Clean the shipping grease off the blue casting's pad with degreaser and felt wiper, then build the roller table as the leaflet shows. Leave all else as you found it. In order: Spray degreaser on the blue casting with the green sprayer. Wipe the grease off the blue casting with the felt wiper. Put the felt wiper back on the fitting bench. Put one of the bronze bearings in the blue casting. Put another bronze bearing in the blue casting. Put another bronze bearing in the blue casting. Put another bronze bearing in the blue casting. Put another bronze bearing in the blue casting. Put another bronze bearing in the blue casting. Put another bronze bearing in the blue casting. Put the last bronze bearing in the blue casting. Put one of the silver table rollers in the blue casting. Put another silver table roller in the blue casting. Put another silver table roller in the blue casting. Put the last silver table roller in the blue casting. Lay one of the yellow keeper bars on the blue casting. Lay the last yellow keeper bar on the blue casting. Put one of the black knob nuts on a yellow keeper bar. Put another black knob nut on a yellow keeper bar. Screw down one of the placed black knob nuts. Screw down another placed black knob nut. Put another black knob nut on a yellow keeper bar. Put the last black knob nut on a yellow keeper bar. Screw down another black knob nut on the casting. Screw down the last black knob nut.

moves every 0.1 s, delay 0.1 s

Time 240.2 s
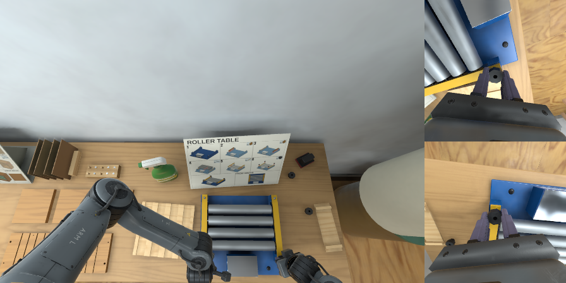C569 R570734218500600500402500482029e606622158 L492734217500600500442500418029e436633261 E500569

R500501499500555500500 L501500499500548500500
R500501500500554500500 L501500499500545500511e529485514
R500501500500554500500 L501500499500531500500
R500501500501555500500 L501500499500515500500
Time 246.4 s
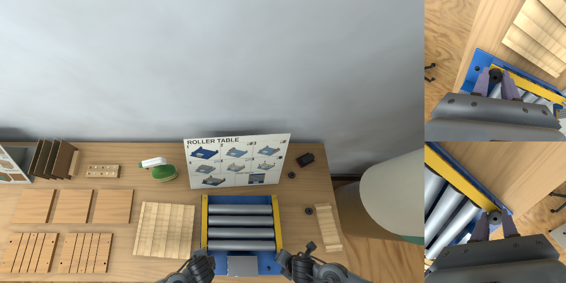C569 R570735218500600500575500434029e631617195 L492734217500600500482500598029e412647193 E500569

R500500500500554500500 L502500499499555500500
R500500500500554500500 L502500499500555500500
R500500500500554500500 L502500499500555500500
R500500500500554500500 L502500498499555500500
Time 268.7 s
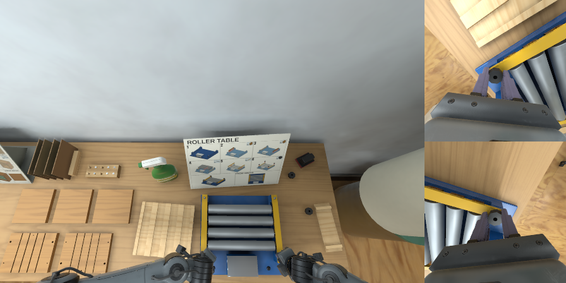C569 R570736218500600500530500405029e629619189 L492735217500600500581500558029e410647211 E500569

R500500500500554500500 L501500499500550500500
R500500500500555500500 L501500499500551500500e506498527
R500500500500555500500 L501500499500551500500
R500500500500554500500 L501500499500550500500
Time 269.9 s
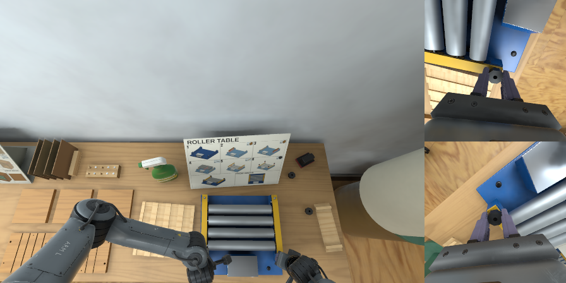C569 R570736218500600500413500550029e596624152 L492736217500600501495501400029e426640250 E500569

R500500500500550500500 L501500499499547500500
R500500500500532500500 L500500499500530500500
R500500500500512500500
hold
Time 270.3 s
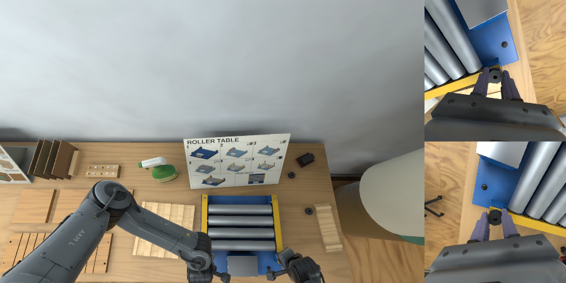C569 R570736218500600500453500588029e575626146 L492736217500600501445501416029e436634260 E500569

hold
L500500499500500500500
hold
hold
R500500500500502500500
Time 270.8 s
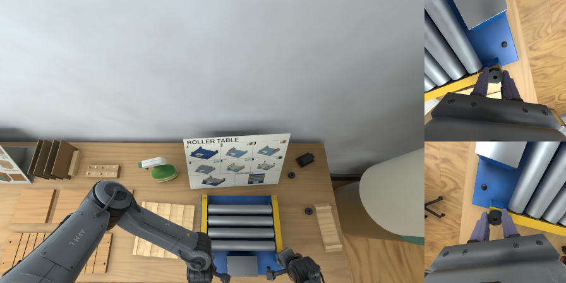C569 R570736218500600500453500589029e574626146 L492736217500600501445501417029e436634260 E500569

R500500500500502500515 L500500499500500500515
hold
hold
hold
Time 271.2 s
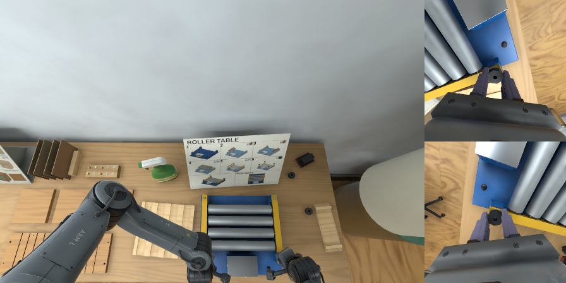C569 R570736218500600500454500589029e574626146 L492736217500600501445500417037e436634260 E500569

hold
hold
R500498499 L498499503499500500500
R500491499 L492496506498500500500
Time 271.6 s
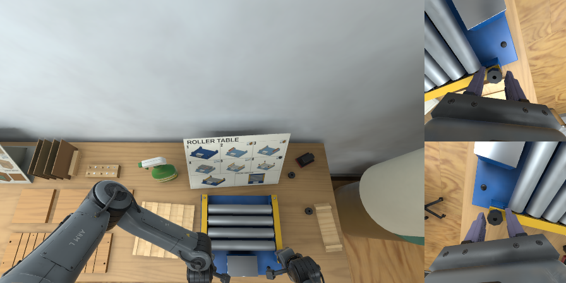C569 R570736218500600500455500589044e574626146 L492736217500600500445500417044e436634260 E500569

R503486504500499500508 L482493511496497500500
R512485515 L470488517493494500500
R521489526500499500500 L461484524492492500500
R528498534 L458483527491490500500
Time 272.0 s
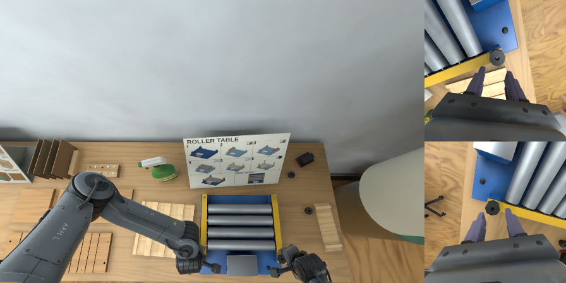C569 R574730222500600500454500589044e573626146 L482731223500600493450494414044e427629264 E500569

R531506535 L457483525490490500500
R532509535 L457482526491490499500
R532509535e505526538 L457482526491490499500
R532509536 L457484525490490500500
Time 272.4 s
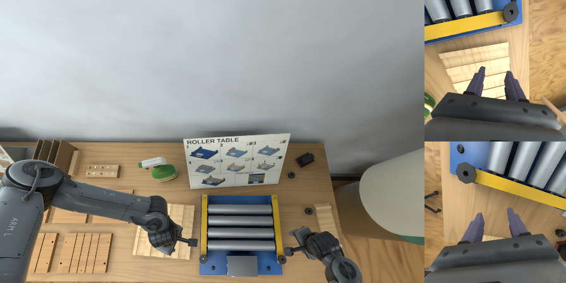C569 R589733239500600500454500589052e569640163 L460722236504597478465480408044e398611267 E500569

R533509536 L456487524492489500500
R532509536 L453491524499487500500
R530510535 L451495524505486501500
R530510533500501500500 L451498524508485501500
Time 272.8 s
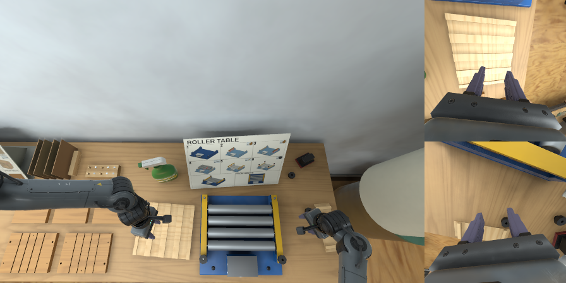C569 R603737255500600500454500589052e575648181 L440718246509597476483478404044e380599258 E500569

R526510528 L452500524509486501500
R516511517 L450499524509490503500
R507509507 L451498525509494505500
R502505502 L452496526509498506500e483489475
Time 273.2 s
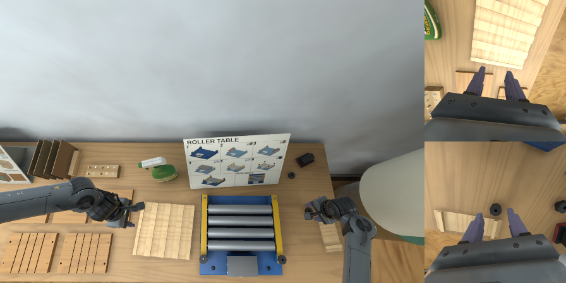C569 R610742264499600500455500589052e581650191 L418717257507599491500491400044e368591245 E500569

L457495524508500506500
L468497517506500505500
L482498511504500503500
L493499505
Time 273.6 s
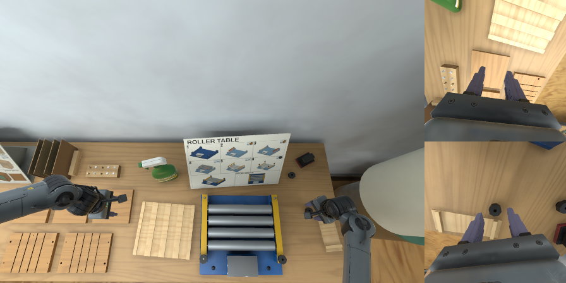C569 R610742264500600500455500589052e581650192 L404716265501600499500499400044e364588239 E500569

hold
hold
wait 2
R500504500500499500500
R500509500
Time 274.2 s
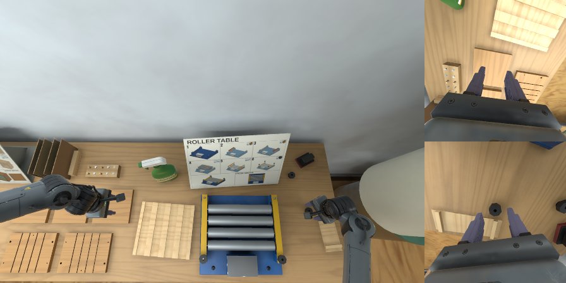C569 R610742264500600500454500589052e582649192 L403716265500600500500500400044e363587238 E500569

R500514500500499499500
R500518500500499499500
R500516499
R501510500500500500466
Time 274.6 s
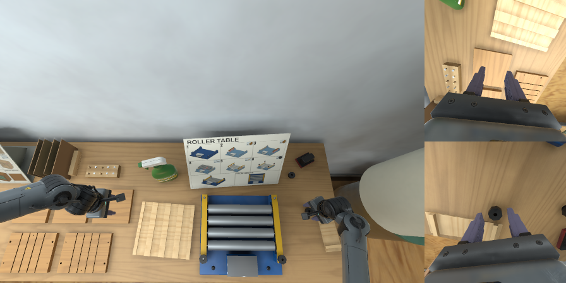C569 R611749264501600500453500588052e584649193 L403716265500600500500500400044e363587238 E500569

R500505500
R500503501
hold
R500500500
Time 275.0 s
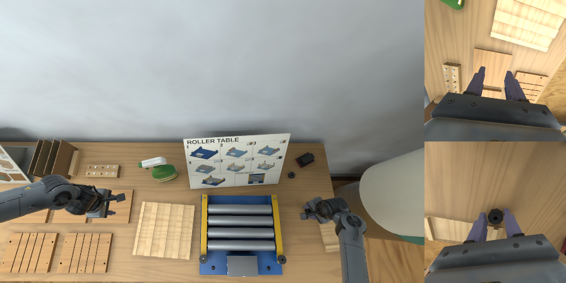C569 R611751264500600500453500588029e585649194 L403716265500600500500500400044e363587238 E500569

hold
hold
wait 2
R500492500
R499482500
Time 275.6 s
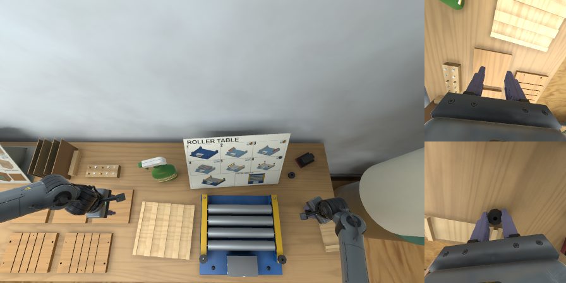C569 R611750264501600500453500588029e584649194 L403716265500600500500500400044e363587238 E500569

R494471501e491500490
R486463502
R472468503
R458479504
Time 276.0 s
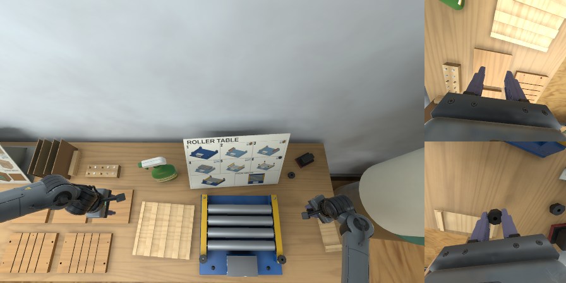C569 R606737264501600500453500588029e580649190 L403716265500600500500500400044e363587238 E500569

R450488505
R449493506
R448495506
R448494506
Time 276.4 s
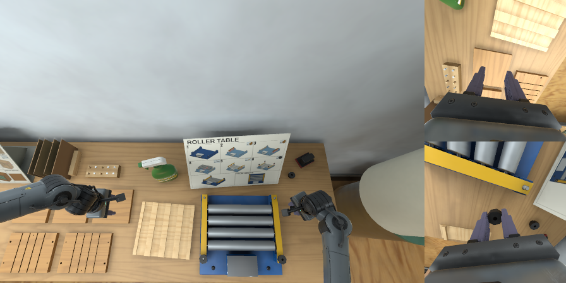C569 R582732267501600500453500588029e571649184 L403716265500600500500500400044e364588238 E500569

R449494506
R449495506
R449494506
R448494506
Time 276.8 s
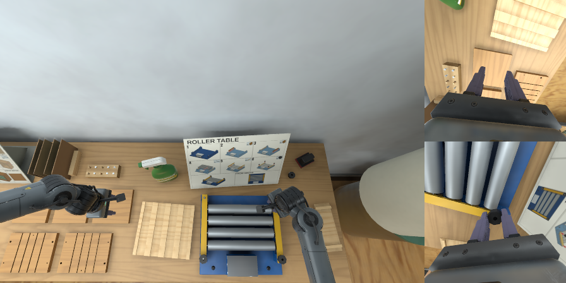C569 R562730269501600500453501588029e572649184 L403716265500600500500500400044e363588238 E500569

R448494506
R449494506
R449494506
R449494506
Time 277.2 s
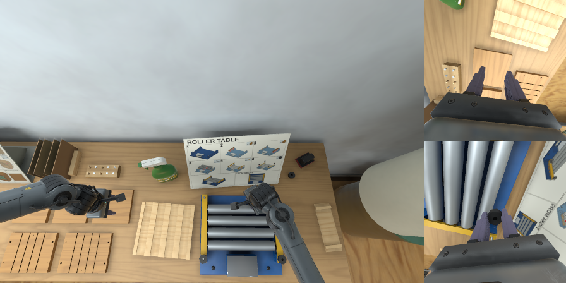C569 R536727271501600500453501588029e573651192 L403716265500600500500500400044e364588238 E500569

R448494506
R448494506
R449494506
R449494506
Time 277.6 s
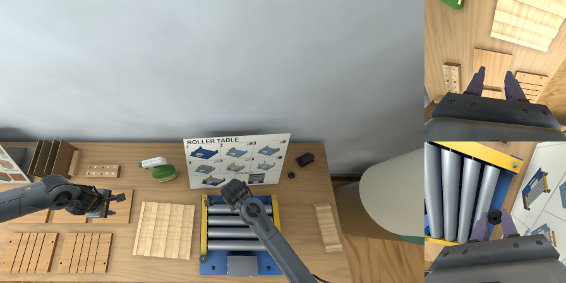C569 R513724274501600500453500588029e567653204 L403716265500600500500500400044e364588238 E500569

R450494506500501501500
R453495506
R467500504
R482504502
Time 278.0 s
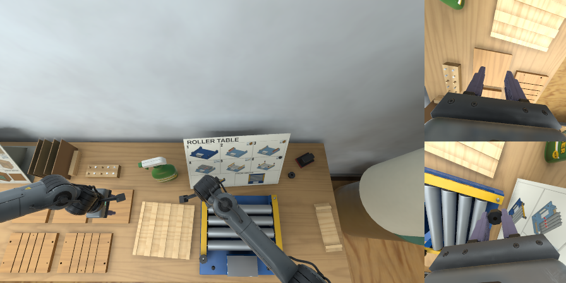C569 R494723276500600500454500589029e557653213 L403716266500600500500500400044e364588238 E500569

R493503500
R498501500
hold
hold
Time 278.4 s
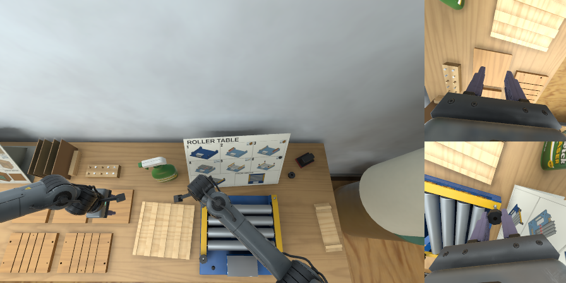C569 R492724276500600500454500589029e556652214 L403716265500600500500500400044e364587238 E500569

hold
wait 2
R500509500e502500506
R501518501e501500508
R502518501
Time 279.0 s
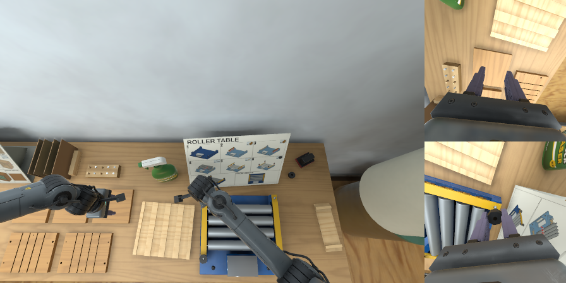C569 R492727276500600500454500589029e556652215 L403716265500600500500500400044e363587238 E500569

R500514499
R500508500
R500504501
R500504500
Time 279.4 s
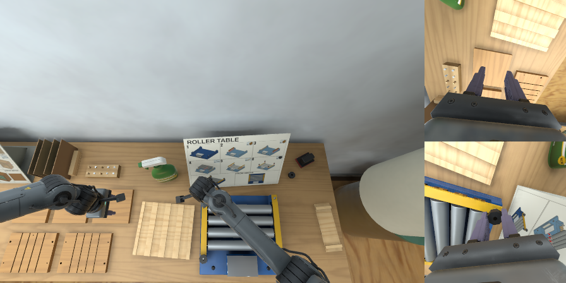C569 R492732276500600500454500589029e556652217 L403716265500600500500500400044e363587238 E500569

R500505500
R500505500
R500505500
hold
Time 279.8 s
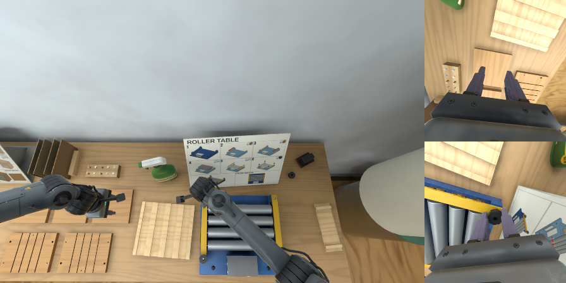C569 R492734276500600500454500589029e555652217 L403716265500600500500500400044e363587238 E500569

hold
R500501500500500500513
hold
hold
hold
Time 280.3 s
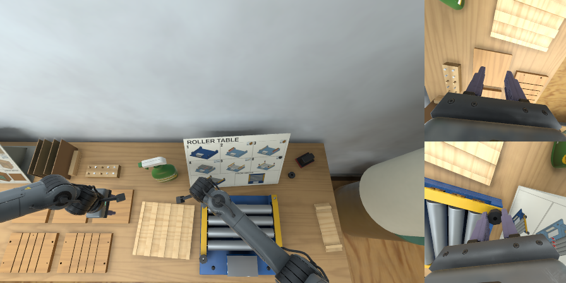C569 R492734276500600500454500589040e555652218 L403716265500600500500500400044e363587238 E500569

R499498500
R499492500
R503485500500500500510
R517483499500498500500
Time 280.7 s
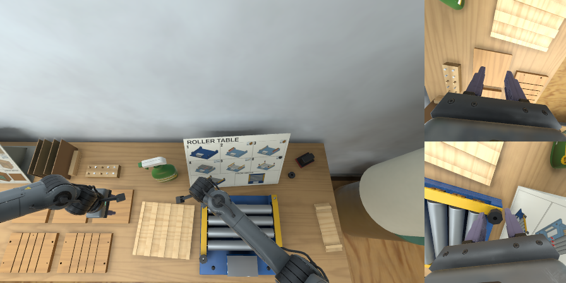C569 R492733276500600500454500589042e555652217 L403716265500600500500500400044e363587238 E500569

R531484497500496500500
R543491496499493499500
R549498496499491499500
R551503496500490500500
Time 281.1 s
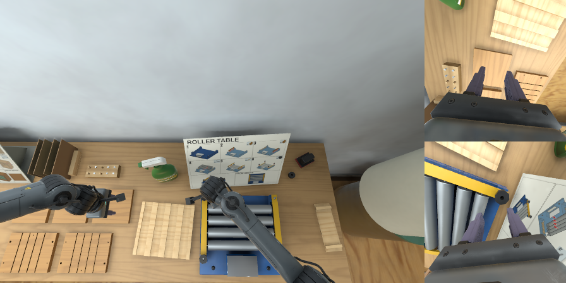C569 R507726275501600500447501585052e566653207 L403716265500600500500500400044e363587238 E500569

R551504495500491500500
R551504495500492500500
R551503496500491500500
R552503496500491500500e513496483
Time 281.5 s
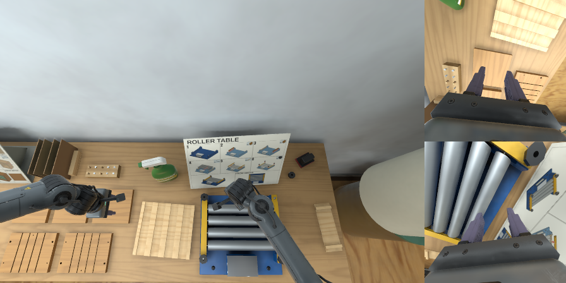C569 R530728274500600500436500577052e573652196 L403716265500600500500500400044e363587238 E500569

R551503496500492500500e511496485
R551504496500492499500e508497486
R550504495500491499500e506497488
R551503496500491500500e506497492 L500500500
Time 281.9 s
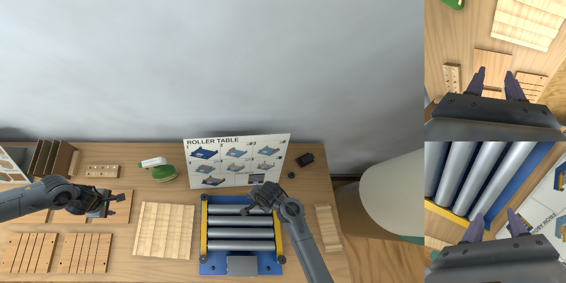C569 R552730272500600500426500567052e577650190 L403716265500600500500500400044e363588238 E500569

R551504498500491500500
R551505500500490500500
R551505503500488500500
R550505509500487500500
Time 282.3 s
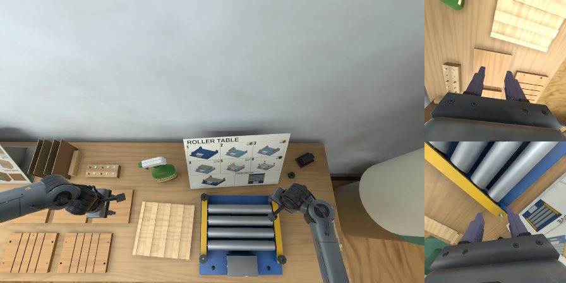C569 R575731271500600500416500555052e581649191 L403716265500600500500500400044e363587238 E500569

R547506516500486499500
R539507526500485499500
R529508536500484500500
R516509544500484500500
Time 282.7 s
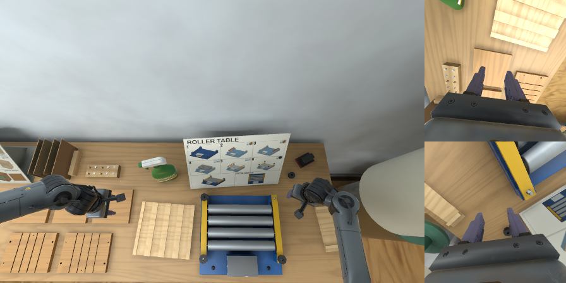C569 R592734278500600500407500538052e589649200 L403716265500600500500500400044e363587238 E500569

R505509547500484500500
R500509543500485500500
R500508536500487500500
R501509524500492500500
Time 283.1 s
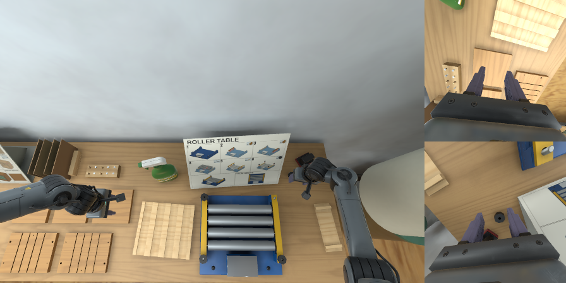C569 R596738298500600500401500514052e594646222 L403716266500600500500500400044e363587238 E500569

R501510513
R500507504
R499502501
hold
